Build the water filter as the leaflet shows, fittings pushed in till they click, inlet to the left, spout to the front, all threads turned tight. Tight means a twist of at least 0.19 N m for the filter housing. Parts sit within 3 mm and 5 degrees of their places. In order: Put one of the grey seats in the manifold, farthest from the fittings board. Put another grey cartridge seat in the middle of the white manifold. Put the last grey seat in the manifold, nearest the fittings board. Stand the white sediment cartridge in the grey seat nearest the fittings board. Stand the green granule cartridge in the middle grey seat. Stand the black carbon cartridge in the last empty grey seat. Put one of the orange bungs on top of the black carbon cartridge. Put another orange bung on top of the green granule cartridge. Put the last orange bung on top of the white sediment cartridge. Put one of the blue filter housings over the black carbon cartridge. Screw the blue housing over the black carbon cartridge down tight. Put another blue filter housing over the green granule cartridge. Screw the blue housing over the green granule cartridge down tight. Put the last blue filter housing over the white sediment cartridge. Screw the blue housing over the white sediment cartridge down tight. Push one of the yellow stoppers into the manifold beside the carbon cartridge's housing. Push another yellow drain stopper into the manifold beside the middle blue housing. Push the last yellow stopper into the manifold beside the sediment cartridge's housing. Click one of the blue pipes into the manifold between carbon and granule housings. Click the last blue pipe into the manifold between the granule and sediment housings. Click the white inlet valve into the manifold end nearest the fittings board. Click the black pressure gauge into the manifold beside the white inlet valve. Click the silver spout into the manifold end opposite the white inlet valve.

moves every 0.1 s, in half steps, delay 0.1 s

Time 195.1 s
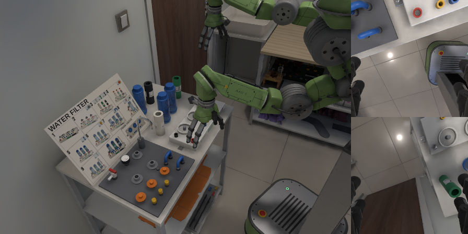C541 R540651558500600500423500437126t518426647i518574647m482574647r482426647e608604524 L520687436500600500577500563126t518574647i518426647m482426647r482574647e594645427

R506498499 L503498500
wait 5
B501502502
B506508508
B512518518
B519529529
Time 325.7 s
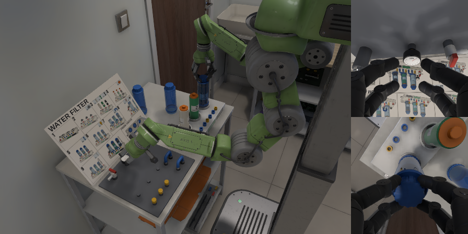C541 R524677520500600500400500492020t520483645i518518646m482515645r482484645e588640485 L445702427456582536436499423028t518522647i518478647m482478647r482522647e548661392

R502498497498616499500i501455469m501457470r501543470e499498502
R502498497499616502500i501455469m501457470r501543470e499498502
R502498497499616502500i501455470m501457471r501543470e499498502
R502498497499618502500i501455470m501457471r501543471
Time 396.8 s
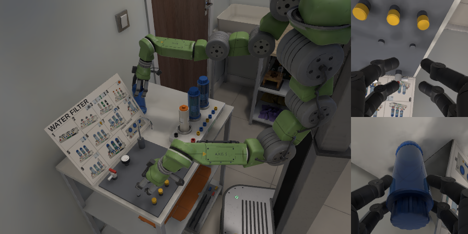C541 R444692521467594491526500403043t519471646i518530646m482529647r482472646e541630506 L462702392446582520465499406028t518522647i518478647m482478647r482522647e572662393

R555418472501500498500
R567420464
R572424455500500497500
R573428451
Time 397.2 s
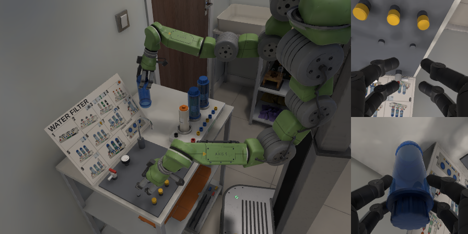C541 R454677516467594492525501403043t519471646i518530646m482529646r482472646e549630502 L463702392446582520465500406028t518522647i518478647m482478647r482522647e572662393

R572432448
R571434444
R571436439e540500478 Le498498499
R573438438e532510479 Le498496499
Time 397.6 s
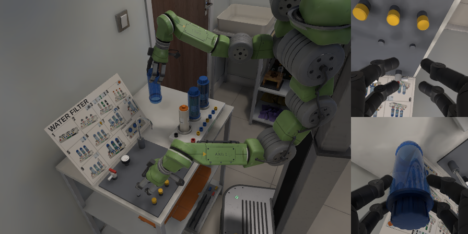C541 R469663505467594492525501403043t519471646i518530646m482529646r482472646e561629497 L462702392446582520465500406028t518522647i518478647m482478647r482522647e572662393

R572442435e529510482
R574446433499500494500e526508480 Le498502499
R575454432e528506481 Le498498499
R573462431e537498483
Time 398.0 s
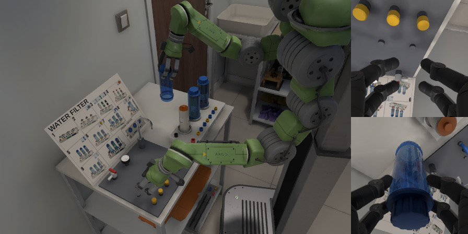C541 R486649489468594492525501403043t519472646i518530646m482529646r482472646e571633492 L463702392446582520465500406028t518522647i518478647m482478647r482522647e571662393

R567480438e543496488
R557496451500498497500e539500493
R539510470e525506497
R520518485e511512499 Le498502499
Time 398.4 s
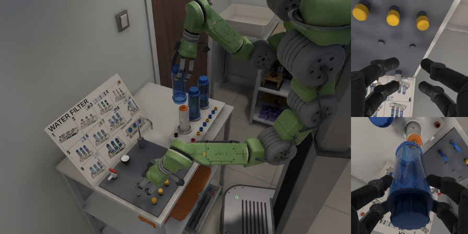C541 R497645478468595492525501403043t519472646i518530646m482529646r482472646e578633490 L463702392446582520465500406028t518522647i518478647m482478647r482522647e572661393

R505512497500500497500
R503504500
hold
hold
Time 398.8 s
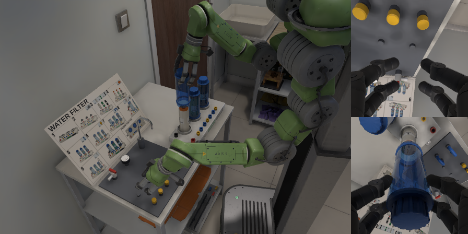C541 R499648476470595492525500403043t519472646i518530646m482529646r482472646e580634489 L462702392446582520465500406028t518522647i518478647m482478647r482522647e571662393

hold
hold
R502504501499500502500
R500510503
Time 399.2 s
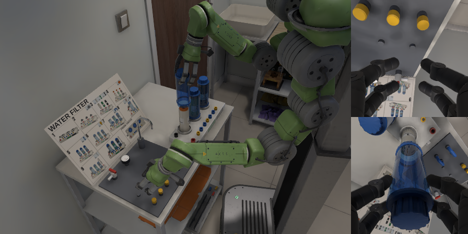C541 R500648476470595492525500403043t519472646i518530646m482529646r482472646e580634489 L463702392446582520465500406028t518522647i518478647m482478647r482522647e571662393

R500518503
R503522502
R504524501
R504526501
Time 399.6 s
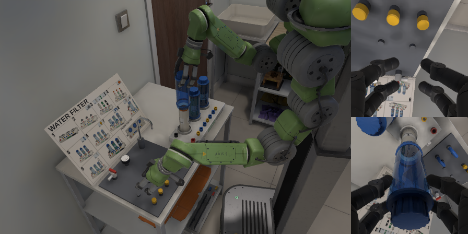C541 R499652477469595492525500403043t519472646i518530646m482529646r482472646e581638490 L462702392446582520465500406028t518522647i518478647m482478647r482522647e571662393

R503530500e516512502
R503538500
R503550500
R502560501
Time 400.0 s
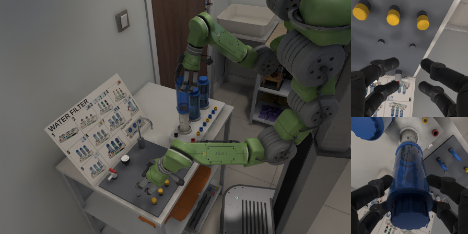C541 R500659477469595492525500403043t519472646i518530646m482529646r482472646e583641490 L462702392446582520465499406028t518522647i518478647m482478647r482522647e572661393

R502562501
R503562500
R503560500
R503554500
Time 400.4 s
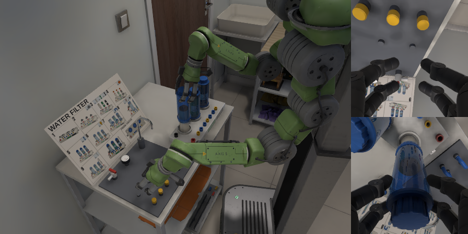C541 R499673477470595492525500403043t519472646i518530646m482529646r482472646e587648490 L462702392446582520465500406028t518522647i518478647m482478647r482522647e571661393

R504542501
R504530501
R502522501
R502518501
